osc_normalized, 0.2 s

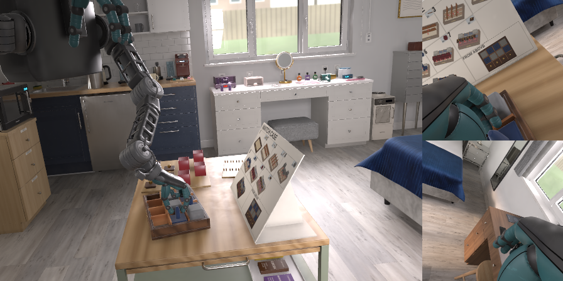R 598 -448 606, 0 0 -100, 100 0 0, 96, tips 15 -12 123, 21 106 124, 4 106 125, -13 107 122. L 475 -68 75, 1 0 -100, -76 -65 -1, 22, tips 15 -28 125, 24 -65 126, 7 -65 125, -10 -40 66. Base. Camera 1032 -936 590, -42 87 -28, 91 41 -7

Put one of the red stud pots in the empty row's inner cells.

[0.000, 0.000, 0.000, 0.000, 0.000, 0.000, -1.00, 0.000, 0.000, 0.000, 0.000, 0.000, 0.000, 0.000, 0.000, 0.000, 0.000, 0.000, 0.000, -0.001, -0.001, 0.033, 0.000, 0.000, 0.000, 0.54, 0.000, 0.000, 0.000, 0.000, 0.000, 0.000, 0.000, 0.000, 0.000, 0.000, 0.000, 0.000, 0.000, 0.000, 0.000]
